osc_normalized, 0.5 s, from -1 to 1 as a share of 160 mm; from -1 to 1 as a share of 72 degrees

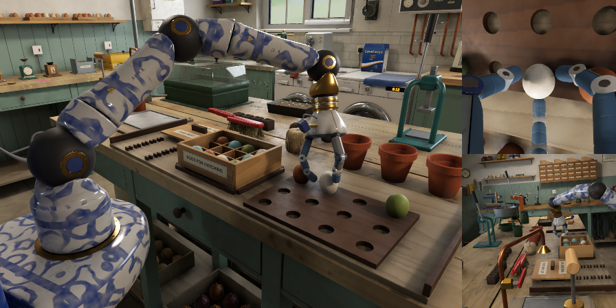R 416 -416 58, -28 -18 -94, 70 63 -33, 47, tips 0 -31 147, 27 15 147, -27 16 147. Base. Camera -300 -538 386, 83 43 -36, 46 -89 -2

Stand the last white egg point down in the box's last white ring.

[0.000, 0.000, 0.000, 0.000, 0.000, 0.000, 0.51, 0.000, 0.042, 0.000, -0.036, -0.014, 0.000, 0.034, -0.022, 0.000, 0.000, 0.000, 0.000]
